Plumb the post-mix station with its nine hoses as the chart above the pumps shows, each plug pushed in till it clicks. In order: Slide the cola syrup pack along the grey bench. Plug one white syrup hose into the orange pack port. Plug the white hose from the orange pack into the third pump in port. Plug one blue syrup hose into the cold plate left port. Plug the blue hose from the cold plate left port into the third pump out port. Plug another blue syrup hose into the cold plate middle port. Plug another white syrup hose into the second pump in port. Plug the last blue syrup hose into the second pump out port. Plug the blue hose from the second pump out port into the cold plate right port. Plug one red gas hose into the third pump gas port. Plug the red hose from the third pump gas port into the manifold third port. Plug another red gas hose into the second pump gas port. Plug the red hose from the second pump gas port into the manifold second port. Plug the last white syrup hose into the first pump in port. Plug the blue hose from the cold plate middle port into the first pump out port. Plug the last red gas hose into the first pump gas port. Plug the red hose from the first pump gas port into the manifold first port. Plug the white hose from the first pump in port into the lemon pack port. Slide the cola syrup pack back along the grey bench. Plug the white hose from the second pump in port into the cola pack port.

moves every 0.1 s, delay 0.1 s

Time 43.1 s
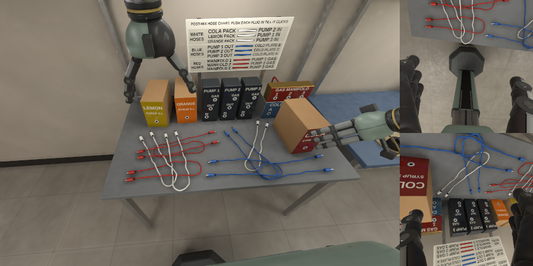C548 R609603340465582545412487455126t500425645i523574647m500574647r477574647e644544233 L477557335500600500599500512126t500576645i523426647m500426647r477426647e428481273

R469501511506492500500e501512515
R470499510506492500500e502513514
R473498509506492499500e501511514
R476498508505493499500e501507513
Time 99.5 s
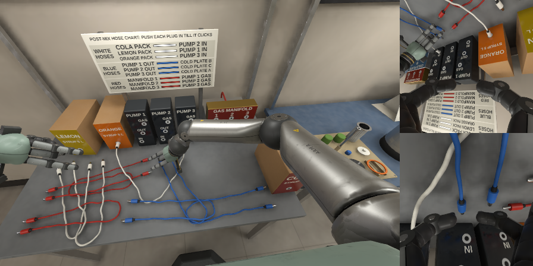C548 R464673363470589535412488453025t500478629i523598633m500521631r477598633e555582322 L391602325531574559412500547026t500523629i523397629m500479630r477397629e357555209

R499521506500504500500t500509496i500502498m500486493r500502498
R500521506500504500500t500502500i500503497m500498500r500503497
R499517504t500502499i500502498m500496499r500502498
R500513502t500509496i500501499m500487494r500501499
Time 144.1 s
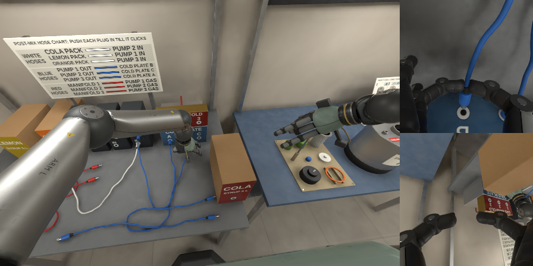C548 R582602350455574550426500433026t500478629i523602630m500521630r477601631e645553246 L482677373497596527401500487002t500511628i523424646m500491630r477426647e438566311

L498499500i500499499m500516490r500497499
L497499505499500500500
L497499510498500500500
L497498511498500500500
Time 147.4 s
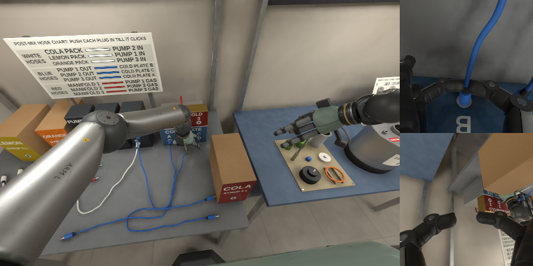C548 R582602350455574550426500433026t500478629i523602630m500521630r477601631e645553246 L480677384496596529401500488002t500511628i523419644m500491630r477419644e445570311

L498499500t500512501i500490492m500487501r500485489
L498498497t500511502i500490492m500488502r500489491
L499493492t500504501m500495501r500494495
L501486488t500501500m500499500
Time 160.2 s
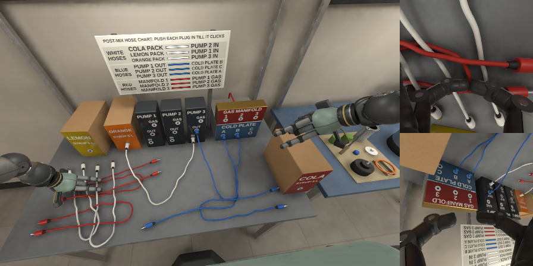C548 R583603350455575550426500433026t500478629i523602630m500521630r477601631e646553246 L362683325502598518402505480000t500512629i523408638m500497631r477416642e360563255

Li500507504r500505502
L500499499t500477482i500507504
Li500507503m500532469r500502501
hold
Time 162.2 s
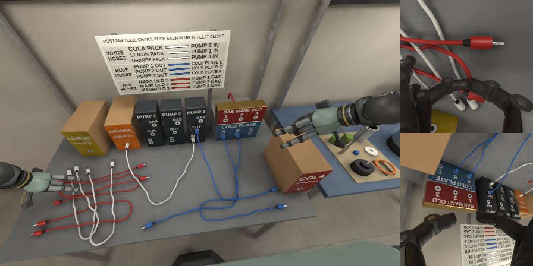C548 R583603350455575550426500433026t500478629i523602630m500521630r477601631e646553246 L344676322515597520403518484000t500512631i523422645m500497633r477422645e359561251

L474499494501501500500
L475499495501501500500
L477500495500501500500
L482500496500501500500
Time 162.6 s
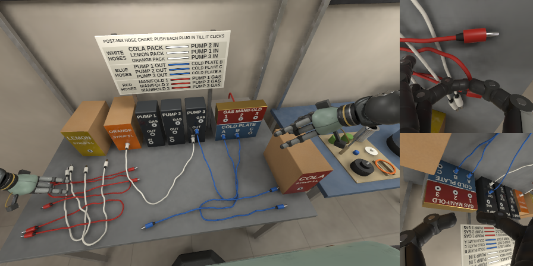C548 R583603350455575550426500433026t500478629i523602630m500521630r477601631e646553246 L333676320516597520403518486000t500512631i523422645m500497633r477422645e360563253

L490499498
L496498498500500500500
hold
L501499499
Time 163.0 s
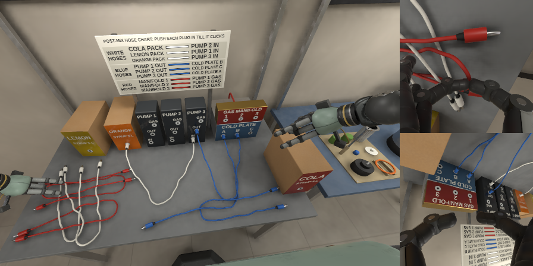C548 R583603350456575550426500433026t500478629i523602630m500521630r477601631e646553246 L328676319516597520403519487000t500512631i523422645m500497633r477422645e361564256

hold
hold
hold
L501499499
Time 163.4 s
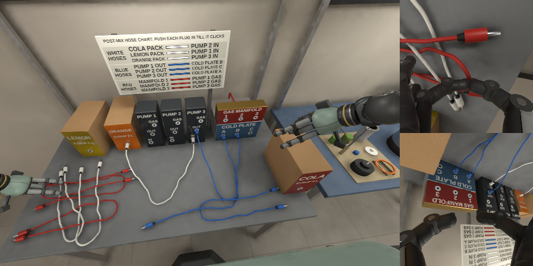C548 R583603350455575550426500433026t500478629i523602630m500521630r477601631e646553246 L328676319516597520403519487000t500512631i523422645m500497633r477422645e361564256

hold
hold
L501499499
hold
L502499499 B500501500
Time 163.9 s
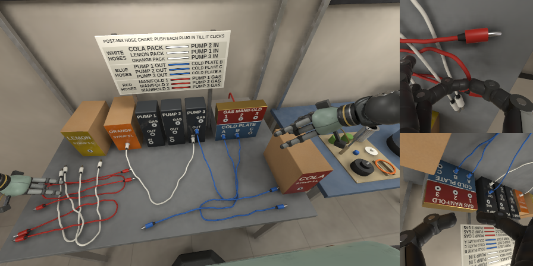C548 R583603350455575550426500433026t500478629i523602630m500521630r477601631e646553246 L328676319516597520403519487000t500512631i523422645m500497633r477422645e361564256

L503499499 B500502500
L503499499 B500503500
L503499499 B500504500
L504499500 B500504500
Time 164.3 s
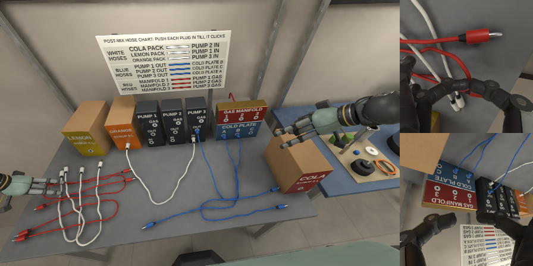C548 R583603350455575550426500433026t500478629i523602630m500521630r477601631e646553246 L329676319516597520403519487000t500512631i523422645m500497633r477422645e361564255

L505499500 B500505500
L506498500 B500506500
L507498500 B500507500
L507499500 B500507500
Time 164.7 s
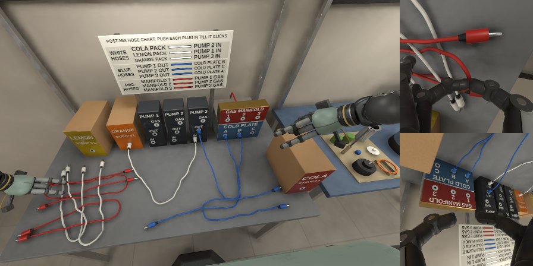C548 R583603350455575550426500433026t500478629i523602630m500521630r477601631e646553246 L331676319516597520403519487000t500512631i523422645m500497633r477422645e360564254

L509499500 B500508500
L509499500 B500508500
L509499500 B500509500
L510499500 B500510500
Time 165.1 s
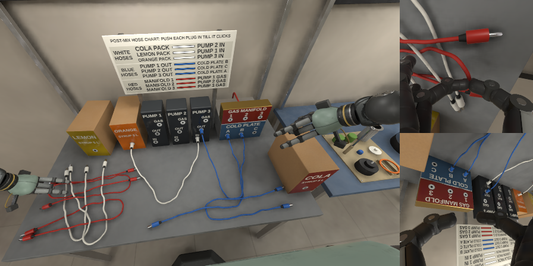C548 R583603350455575550426500433026t500478629i523602630m500521630r477601631e646553246 L335676320516597520403519487000t500512631i523422645m500497633r477422645e360563253

L511499501 B500511500
L512499501 B500511501
L512499500 B500512501
L513499500 B500512500
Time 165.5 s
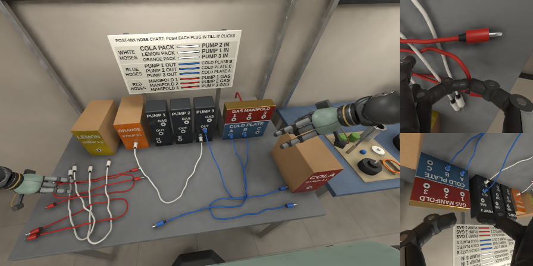C548 R583603350455575550426500433026t500478629i523602630m500521630r477601631e646553246 L340676321516597520403519487000t500512631i523422645m500497633r477422645e360562252

L513499501 B500513500
L514499501 B500514500
L514499500 B500514500
L515499501 B500514500
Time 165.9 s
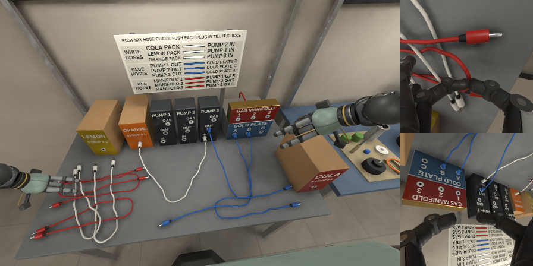C548 R583603350455575550426500433026t500478629i523602630m500521630r477601631e646553246 L346676321516597520403519487000t500512631i523422645m500497633r477422645e359562250

L515499501 B500515500
L515499501 B500515500
L516499501 B500516500
L516499501 B500516500
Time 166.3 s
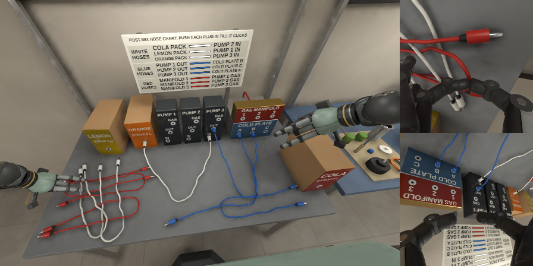C548 R583603350455575550426500433026t500478629i523602630m500521630r477601631e646553246 L352676322516597520403519487000t500512631i523422645m500497633r477422645e359562249

L516499501 B500516500
L517500500 B500516501
L517499501500501500500 B500517501
L517499502 B500517500
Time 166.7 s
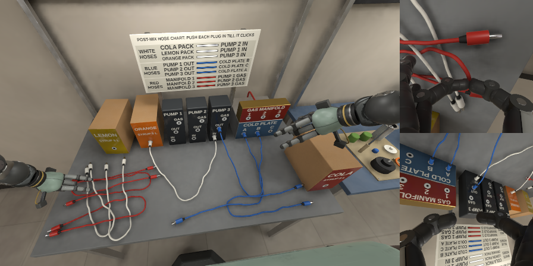C548 R583603350455575550426500433026t500478629i523602630m500521630r477601631e646553246 L359676323516597520403519487000t500512631i523422645m500497633r477422645e359562249

L517499502e501497505 B500517500
L518499501 B500518500
L518498501 B500518500
L518499501 B500518500
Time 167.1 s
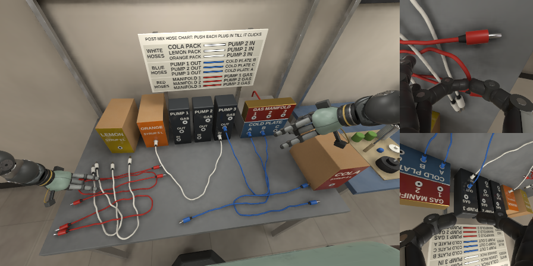C548 R583603350455575550426500433026t500478629i523602630m500521630r477601631e646553246 L367676324516597520403519487000t500512631i523422645m500497633r477422645e359561249

L517500501 B500517500
L518499502 B500517500
L518499502 B500517500
L518499501 B500518500
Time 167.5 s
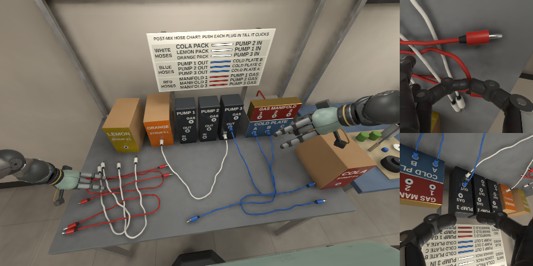C548 R583603350455575550426500433026t500478629i523602630m500521630r477601631e646553246 L375676325516597520403519487000t500512631i523422645m500497633r477422645e360561251

L517499501 B500517500
L517499501 B500517501
L517499501 B500517501
L517499501 B500517500
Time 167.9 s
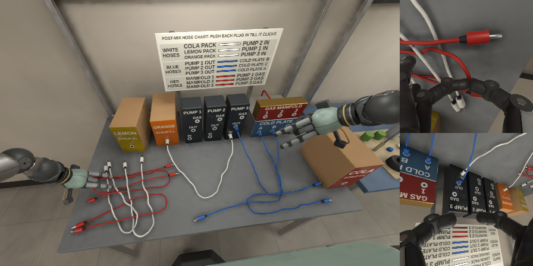C548 R583603350455575550426500433026t500478629i523602630m500521630r477601631e646553246 L382676326516597520403519487000t500512631i523422645m500497633r477422645e360562252

L517499501 B500517500
L516499501 B500517500
L516499501 B500516500
L515499501e503499509 B500515500
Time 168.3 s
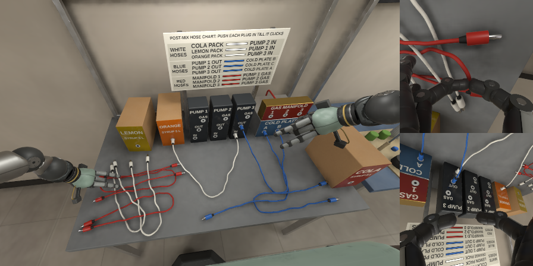C548 R583603350455575550426500433026t500478629i523602630m500521630r477601631e646553246 L389676327516597520403519487000t500512631i523422645m500497633r477422645e361562254

L516499501 B500515500
L516499501 B500515500
L514499501 B500515500
L514499501 B500514500
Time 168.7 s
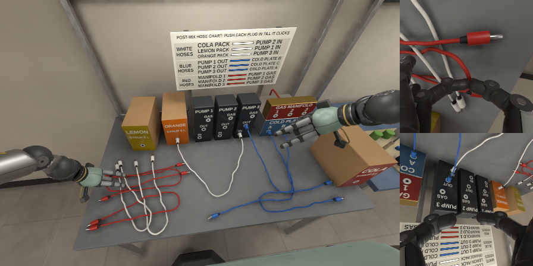C548 R583603350455575550426500433026t500478629i523602630m500521630r477601631e646553246 L396676328516597520403519487000t500512631i523422645m500497633r477422645e362562257

L514499501 B500514500
L513500500 B500513500
L512499500 B500513500
L512499500 B500512501
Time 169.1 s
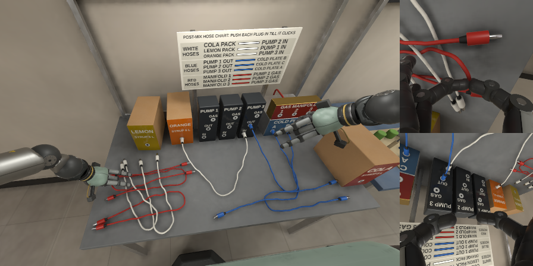C548 R583603350455575550426500433026t500478629i523602630m500521630r477601631e646553246 L402676329516597520403519487000t500512631i523422645m500497633r477422645e363563259

L512499501 B500511501
L511499501 B500511500
L510499501 B500511500
L509499500 B500510500
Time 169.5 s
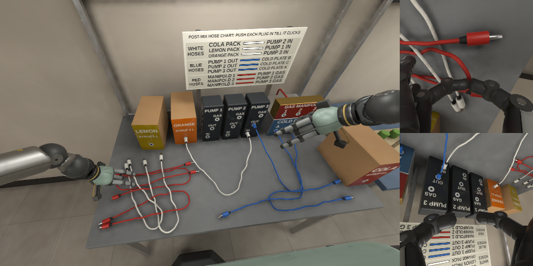C548 R583603350455575550426500433026t500478629i523602630m500521630r477601631e646553246 L407676329516597520403519487000t500512631i523422645m500497633r477422645e364563262

L509499500 B500509500
L509499500 B500508500
L508499500 B500508500
L506499500 B500507500
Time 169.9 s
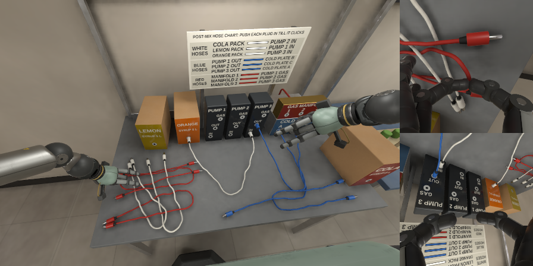C548 R583603350455575550426500433026t500478629i523602630m500521630r477601631e646553246 L411676330517597520403519487000t500512631i523422645m500497633r477422645e365564264

L505499500 B500506500
L505499500 B500505500
L505499500e503499506 B500504500
L504499499e503498506 B500504500
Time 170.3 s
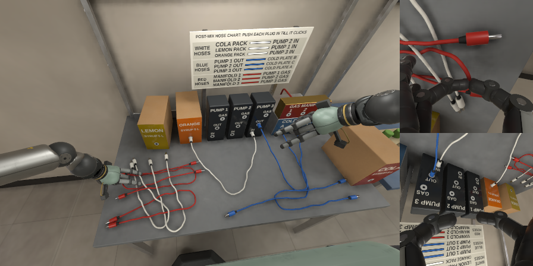C548 R583603350455575550426500433026t500478629i523602630m500521630r477601631e646553246 L413676330517597520403519487000t500512631i523422645m500497633r477422645e365564265

L503499499 B500503500
L502499499 B500502500
B500501500
hold
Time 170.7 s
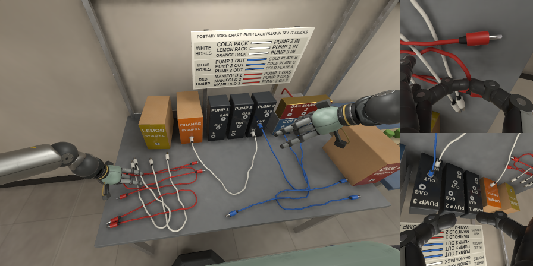C548 R583603350455575550426500433026t500478629i523602630m500521630r477601631e646553246 L414676330517597520403519487000t500512631i523422645m500497633r477422645e366564266

hold
R490505504498501500500
R479512510496502499500
R468519514495502499500
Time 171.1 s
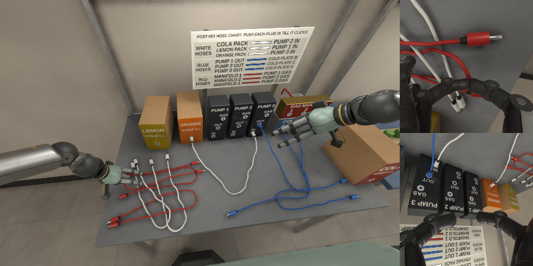C548 R580605352456576548425499434026t500478629i523602630m500521630r477601631e645553248 L414676330516597520403519487000t500512631i523422645m500497633r477422645e365564267

R461523514494503499500
R457523511495505498500
R454523508495505498500
R454522505496505498500
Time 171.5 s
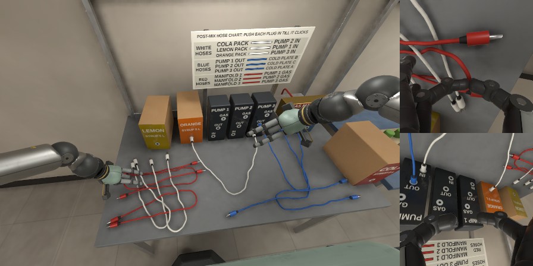C548 R563615357460580544422495438026t500478629i523602630m500521630r477601631e641552267 L414676330516597520403519487000t500512631i523422645m500497633r477422645e365564266

R453522503496506498500
R452522501496506498500e473502550
R453521501497506498500
R452520500497506498500
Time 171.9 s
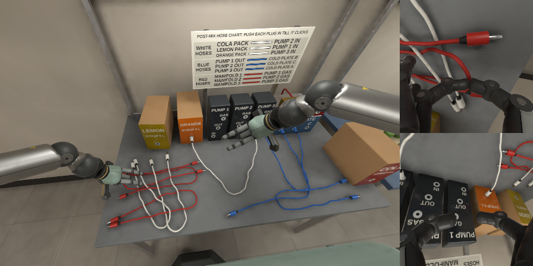C548 R543625359466584542417493445026t500478629i523602630m500521630r477601631e632554287 L414676330516597520403519487000t500512631i523422645m500497633r477422645e365564266

R453521499497506498500
R452522498497506498500
R452521499497506498500
R452521499497506499500e447508535
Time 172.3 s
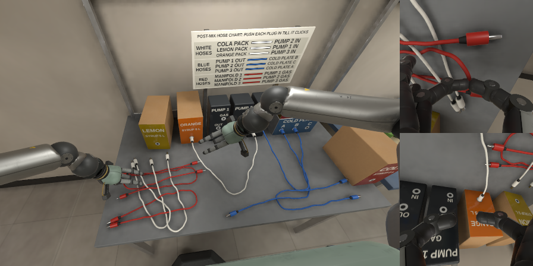C548 R522635359472587540412493454026t500478629i523602630m500521630r477601631e615557307 L414676330517597520403519487000t500512631i523422645m500497633r477422645e365564266

R452521499497506499500
R453520498497506499500
R453520498497506499500
R453521499497506499500
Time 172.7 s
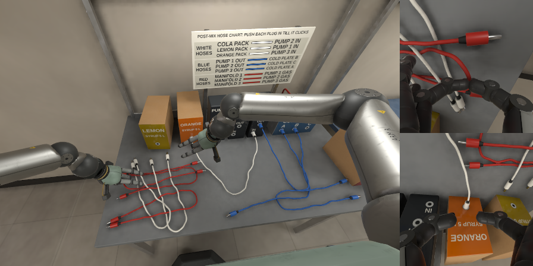C548 R502644359477590538408492462026t500478629i523602630m500521630r477601631e592562320 L415676330517597520403519487000t500512631i523422645m500497633r477422645e366564266

R453522499497506499500
R453522499497506499500e443511508
R453523499496506499500
R454520499497506499500
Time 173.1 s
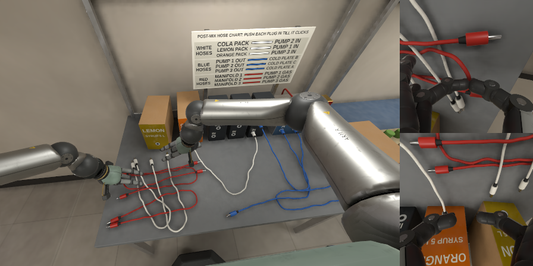C548 R481655359482592534404492471026t500478629i523602630m500521630r477601631e567568325 L415676330517597520403519487000t500512631i523422645m500497633r477422645e366564265

R454520498497506500500
R461525500497505500500
R471529502498503500500
R483528504499502500500
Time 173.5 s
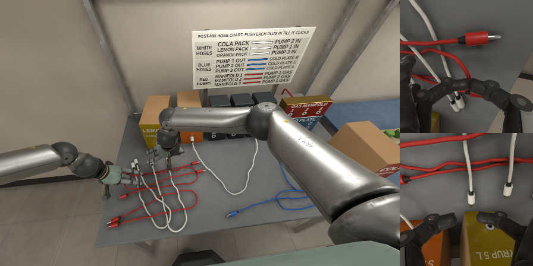C548 R463666360486594531402492480026t500478629i523602630m500521630r477601631e544574323 L415676330517597520403519487000t500512631i523422645m500497633r477422645e366564266

R493521504
R499512502
hold
hold
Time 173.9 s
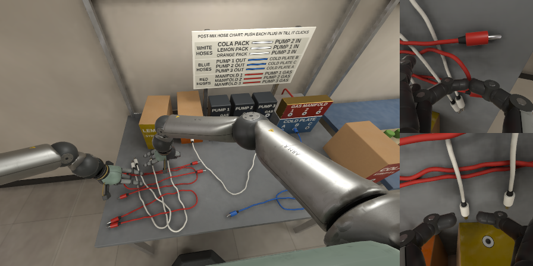C548 R459674361487594530402492481026t500478629i523602630m500521630r477601631e536579320 L415676330517597520403519487000t500512631i523422645m500497633r477422645e366564266

hold
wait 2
R502499500
hold
hold
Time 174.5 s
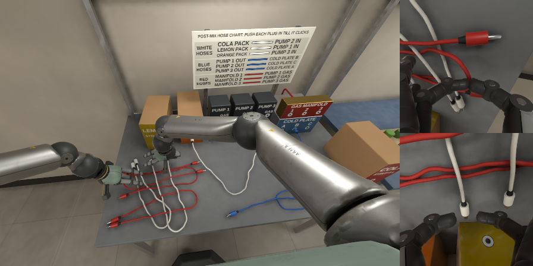C548 R459674361487594530402492481026t500478629i523602630m500521630r477601631e536579320 L415676330517597520403519487000t500512631i523422645m500497633r477422645e366564266

hold
R501507502t500503500i500501499m500497500r500502498
R501515504t500505500m500495500
R500520504
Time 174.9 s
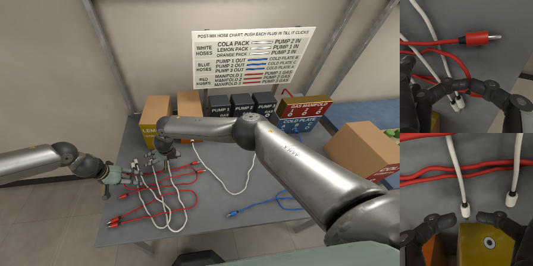C548 R460676362487594530402492481023t500479629i523601630m500520630r477601631e536580319 L415676330517597520403519487000t500512631i523422645m500497633r477422645e366564266

R500521504t500504498i500500499m500492497r500501499
R500517504t500499500i500502498m500499500r500502498
R500512502t500499500i500502498m500498500
R502506500t500506497i500501499m500489495r500501499
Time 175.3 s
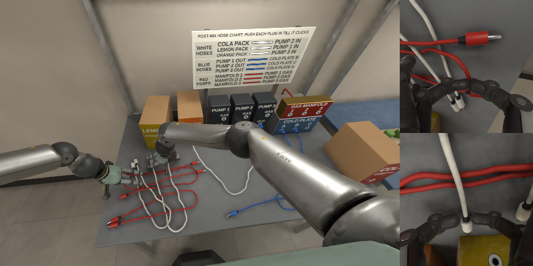C548 R459684364487594530402492481015t500482628i523599632m500514629r477599632e532584316 L415676330517597520403519487000t500512631i523422645m500497633r477422645e366564266

Rt500500501i500503497m500501501r500503497
Rt500500501r500504496
R501500499t500498502m500507503r500504496
Rt500498502i500504496r500503498
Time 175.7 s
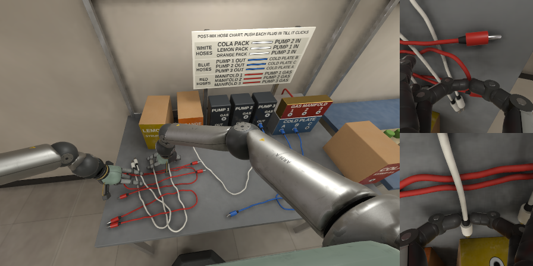C548 R459685365486594530402492481012t500484628i523600632m500513630r477599632e531585316 L415676330517597520403519487000t500512631i523422645m500497633r477422645e366564266

hold
Rt500498502r500504496
Rt500501502m500498500r500502498
R501501500t500504501i500503497m500495500
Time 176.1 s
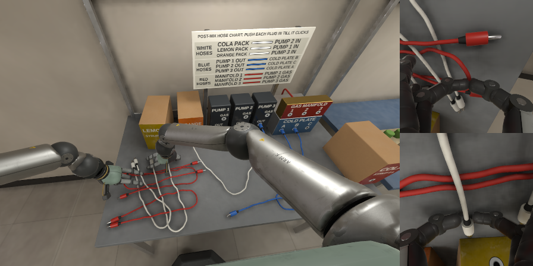C548 R459685365486594530402492481014t500484628i523600632m500516631r477602630e531585316 L415676330517597520403519487000t500512631i523422645m500497633r477422645e366564266

R501501501
R500501501t500503501m500495500
R500501501t500500501m500499500
R501501501t500505497i500501499m500487493r500498502
